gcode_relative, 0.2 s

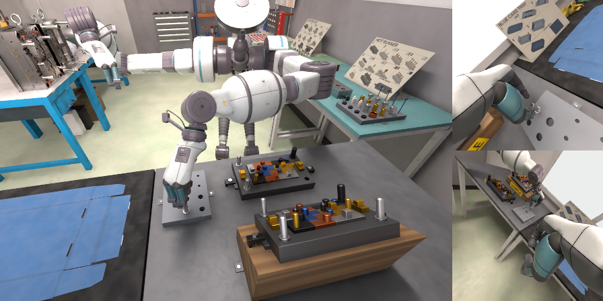R 481 -515 247, 1 0 -100, 82 57 0, 10, tips 24 37 133, 26 80 136, 9 54 93. L 911 -193 101, 5 -1 -100, -97 22 -5, 14, tips 21 -34 153, 23 -83 155, 9 -54 93. Base. Camera 1270 -65 573, -77 -1 -64, 0 100 -1

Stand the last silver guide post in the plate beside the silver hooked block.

T2 G91 G1 X0.1 Y-0.2 Z-13.1 A0.0 B0.0 C0.0 S11.0
T2 M100 (thumb) -0.2 -2.5 0.0
T2 M100 (index) 0.4 3.6 0.6
